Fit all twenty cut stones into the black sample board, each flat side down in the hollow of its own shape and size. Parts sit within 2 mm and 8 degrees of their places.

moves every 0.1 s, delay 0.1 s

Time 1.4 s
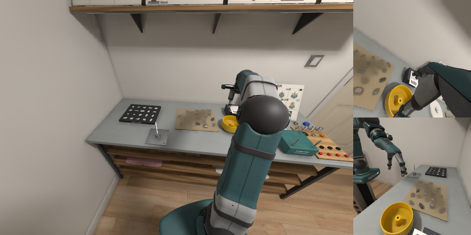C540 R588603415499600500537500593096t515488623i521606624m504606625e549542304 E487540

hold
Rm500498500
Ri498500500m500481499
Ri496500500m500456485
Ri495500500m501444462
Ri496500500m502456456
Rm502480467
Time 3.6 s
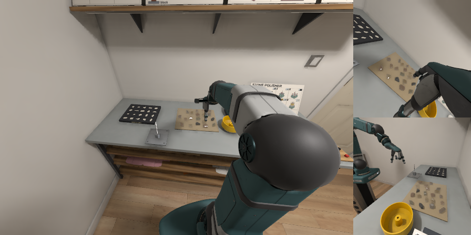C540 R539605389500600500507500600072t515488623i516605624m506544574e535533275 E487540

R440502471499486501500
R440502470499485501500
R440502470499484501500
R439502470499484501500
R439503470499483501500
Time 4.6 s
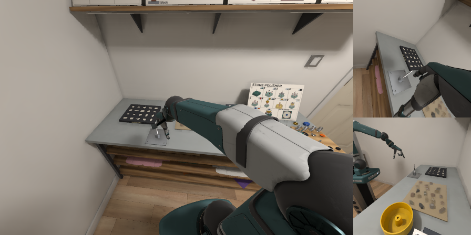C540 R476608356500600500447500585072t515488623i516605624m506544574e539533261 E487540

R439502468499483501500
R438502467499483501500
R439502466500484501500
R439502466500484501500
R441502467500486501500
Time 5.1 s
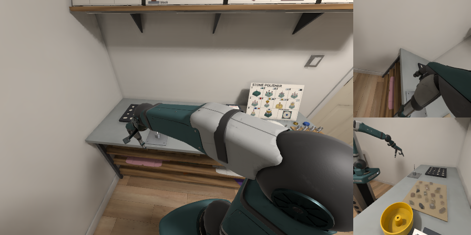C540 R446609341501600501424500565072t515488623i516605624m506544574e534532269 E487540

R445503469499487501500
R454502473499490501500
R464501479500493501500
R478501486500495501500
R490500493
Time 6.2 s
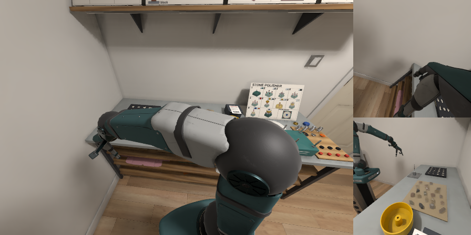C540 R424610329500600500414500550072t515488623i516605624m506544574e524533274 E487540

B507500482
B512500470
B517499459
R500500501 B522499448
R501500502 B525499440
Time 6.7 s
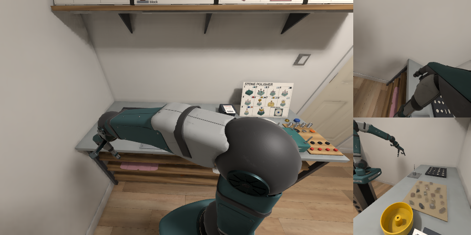C540 R424610329500600500414500551072t515488623i516605624m506544574e524533275 E487540

B527498433
B529498427
B531498425
R500500501 B532498424
B532498424
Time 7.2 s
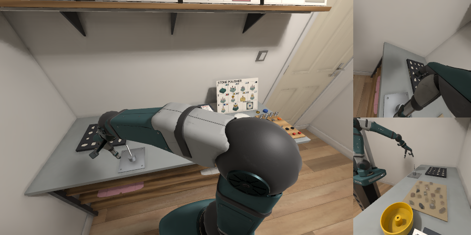C540 R424610329500600500414500551072t515488623i516605624m506544574e524533274 E487540

B531498426
B529498430
B526498436
B523498443
B519499453
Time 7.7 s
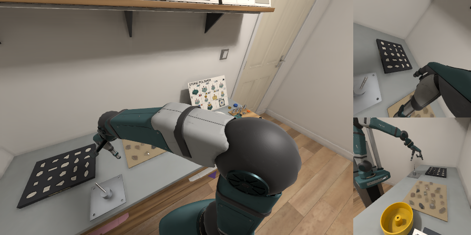C540 R424610329500600500414500551072t515488623i516605624m506544574e524533274 E487540

R500500499 B515499465
B511499475
B506499486
R500500499
hold
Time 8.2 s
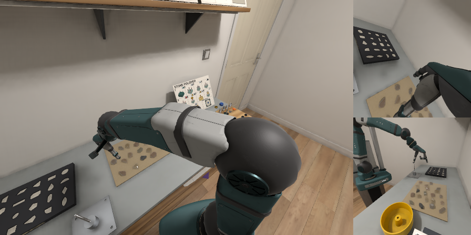C540 R424611329500600500414500551072t515488623i516605624m506544574e524533274 E487540

hold
hold
hold
hold
B500500500 E508501
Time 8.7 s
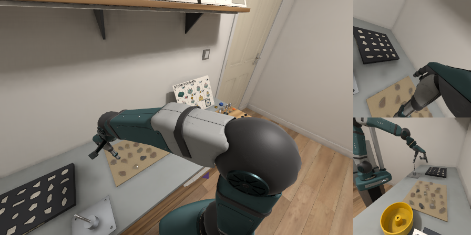C540 R424611329500600500414500550072t515488623i516605624m506544574e524533274 E487540

E530504
E562509
E595515
E620519
E632520
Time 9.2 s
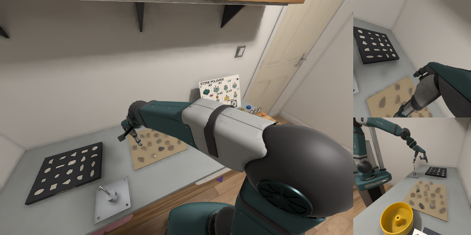C543 R462610349500600500436500577072t515488623i516605624m506544574e538532264 E507543

E631520
E614517
E584513
E548507
hold
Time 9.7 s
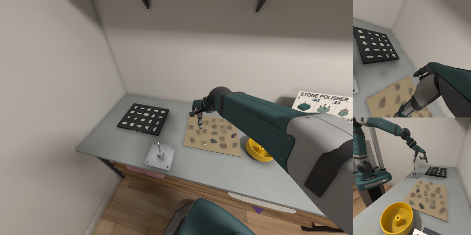C547 R529608352500600500485500599072t515488623i516605624m506544574e549531240 E538548

hold
hold
hold
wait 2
R500510500t500508501i500487501
R500522500t500512501i500483501
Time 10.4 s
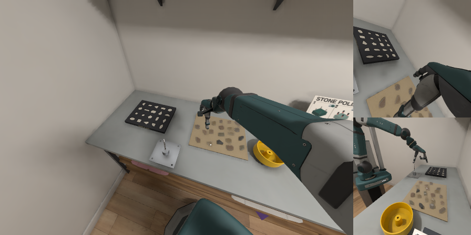C548 R534608350500600500490500599072t515488623i516605624m506544574e550530237 E541548

R500535500t500513501i500485501
R500545500t500513500i500487500
R501554501t500513500i500487500
R501558501t500513500i500488500
R500556500t500512500i500488500
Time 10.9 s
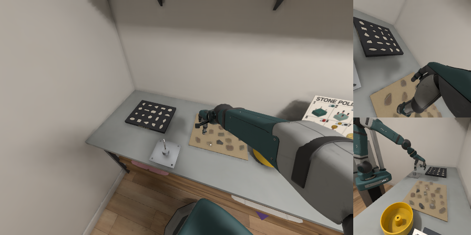C548 R534632351500600500490500599039t515508624i516580625m506544574e548533249 E541548

R500550500t500511500i500488500
R501539500t500510500
R501527499t500509500i500495500
R500513499t500499500i500499500
R500504500t501506499i501491498m500500499
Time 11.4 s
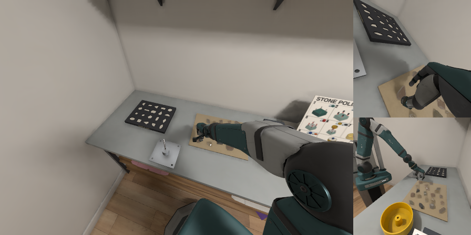C548 R535653350500600500490500599017t515523624i516567625m506544574e547537261 E541548

Rt500504500i499499500m500499500
Rm500499500
R500499501t499503500i499499501m500500501
R496499504t500504500
R492500508500499500500t500505500i501495500
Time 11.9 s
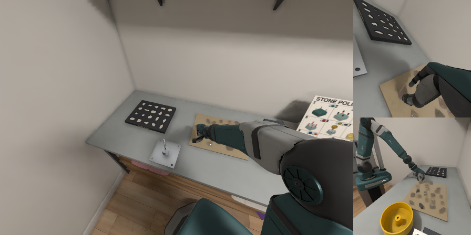C548 R534653351500600500490500599011t515527624i515564625m506543574e547538262 E541548

R488504513500498500500i501495500
R487508515500497500500t500504500i501495500
R491513509t500504500i500495500
R497514503t500504500i500495500
R505509502500501500500t499504500i500495500
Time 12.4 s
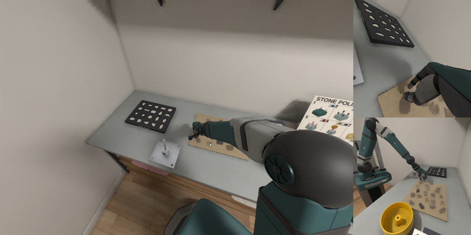C548 R530657356500600500486500599003t516533624i516558626m506543575e545541267 E541548

R512504503500503500500t500504500i501495500
R515501502500503500500t500504500i501496500
R515499501500503500500t500505500
R515499500500503500500t500505500
R516500498500503500500t500505500
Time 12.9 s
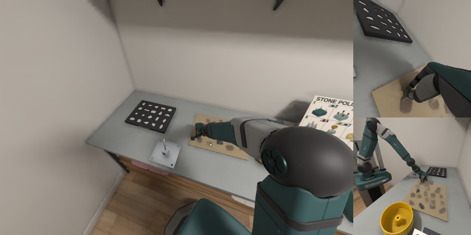C548 R536659358500600500491500600000t515539625i517552626m506543575e547542269 E541548

R515500496500503500500t500503499i500496499m500500499
R514500494500503500500m500500497
R512500494500503500500t500502499
R510498496m500500497
R506490497
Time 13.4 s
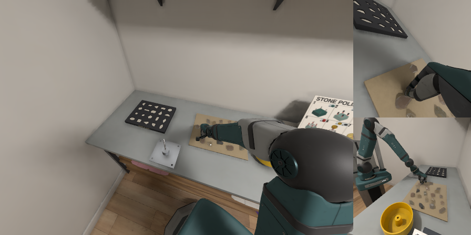C548 R542659355500600500497500600000t515539625i517551626m506544572e550541267 E541548

R502483498500499499500
R499486497501493495500m500500499
R498492496501487491500
R497497494502483488500
R496498493503480487500
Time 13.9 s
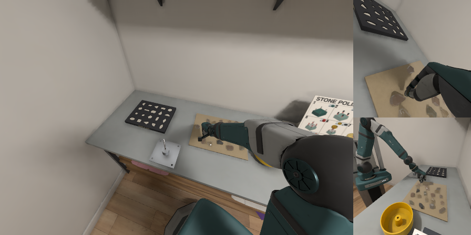C548 R543653353509600502484500599000t515539625i517551625m506544570e549538262 E541548

R496500491504479486500
R497501491505480486500
R497501492506483488500
R497500493506487490500
R498500495503492494500
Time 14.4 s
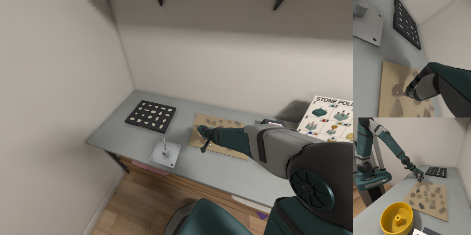C548 R542653350529594516453500588000t515539625i517551625m506544570e548537259 E541548

hold
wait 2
Rt500502499i500499499
Rt500495500i499506501m500500502
Rt500488500i498515501m500500503
Rt500486500i498519501m500500504
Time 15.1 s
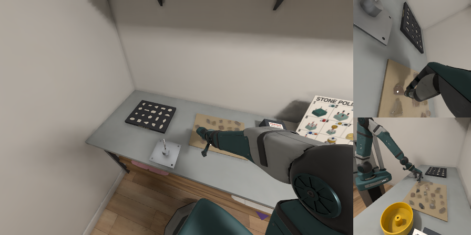C548 R542653349533592521447500585000t515537625i517551625m506544571e548536258 E541548

hold
Ri500508499
hold
hold
hold
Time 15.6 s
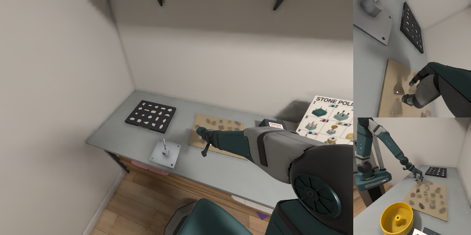C548 R542653349533592521447500585017t515524625i515569626m506544574e548536258 E541548

hold
R500502498
R498506495
R497511494500500501500
R498515495
R499513498
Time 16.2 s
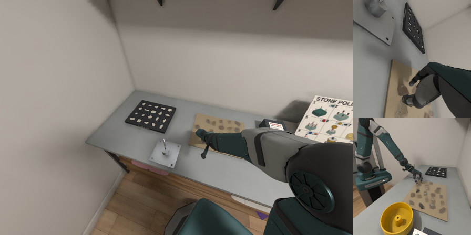C548 R541657347532592521447500585017t515524625i515569626m506544574e548537261 E541548

hold
R500501500
hold
hold
Rt500507500i500494500
hold
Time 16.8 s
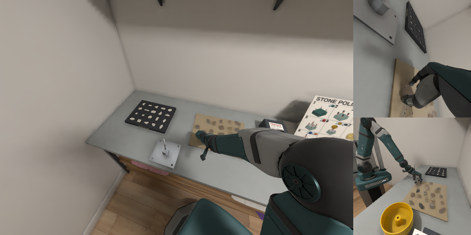C548 R541659347532592521447500585017t515524625i515569626m506544574e547538262 E541548

Rt500507500i500494500
Rt500503500i500498500
Rt500503499i500496499m500500499
R500501500m500500498
R500501499501498498500m500500497
R500501498504493494500
R500501498506490492500
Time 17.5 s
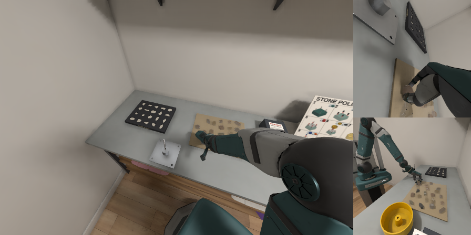C548 R541659347534591523444500583010t515529625i515564626m506544572e547538262 E541548

R499501498507489491500
R499501497508489490500
R500502497509490490500
R500501498507493493500
hold
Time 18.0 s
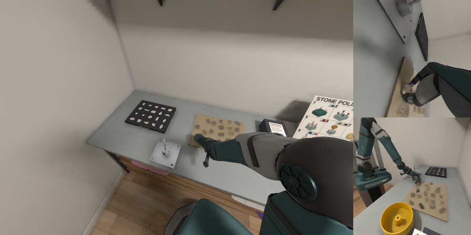C548 R541659346542581541430500572010t515529625i515564626m506544572e547538262 E541548

R500500500501499499500
R500500500
hold
R500494500t501507498i501493498m500500498
R499484501t501509498i501492498m500500497
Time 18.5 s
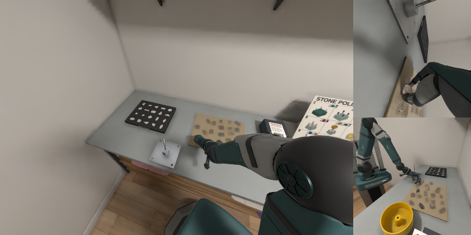C548 R541659346543579545428500569010t515529625i515564626m506544572e547538262 E541548

R491477507500498500500t501510498i502491498m500500497
R477476519499496501500m500500497
R464481530498494501500m500500497
R456489537498493501500i501491497m500500497
R452496539499493501500
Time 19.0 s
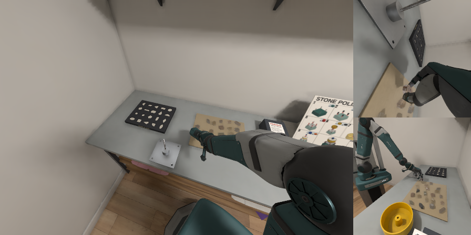C548 R532649354540579546424500565009t515530625i516564626m506544567e545537259 E541548

R449499540499494502500m500500497
R449500540499494502500
R449499540499495502500
R448500540499495502500m500501498
R448500539499495501500
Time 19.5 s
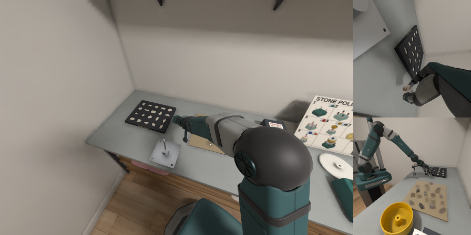C548 R504648379533582547417501556009t515530625i516563625m507544564e533549277 E541548

R448500540499496501500
R448500540499496502500
R450502538500497502500
R454504536500497501500
R463508528500498501500
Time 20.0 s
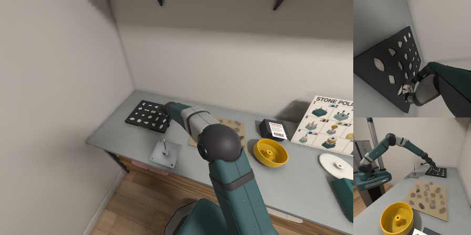C548 R477648400528584547414501550009t515530625i516563625m507545562e521570292 E541548

R476513518500499501500
R487513509
R495509503
R499504500
hold
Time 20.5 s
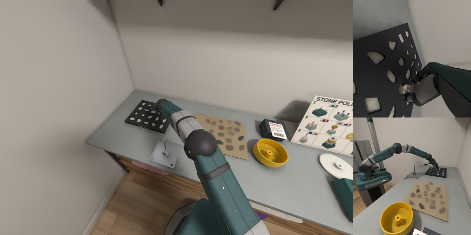C548 R469654408526585546413500549009t515530625i516563625m507545562e518580296 E541548

R500501500
hold
hold
R500501500
R500503500499501501500
